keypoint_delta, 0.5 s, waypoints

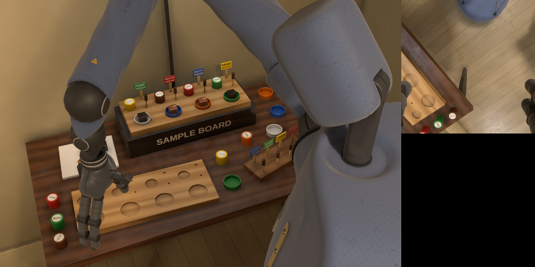R -267 983 821, 0 100 0, -35 0 -94, 152, tips 0 -92 177, 15 90 178, -15 90 178. Base. Camera 1298, -2 66 75, 100 4 0

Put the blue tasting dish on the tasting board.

R522513532500500481501500518t500512500i500488500m500488500 B500500500
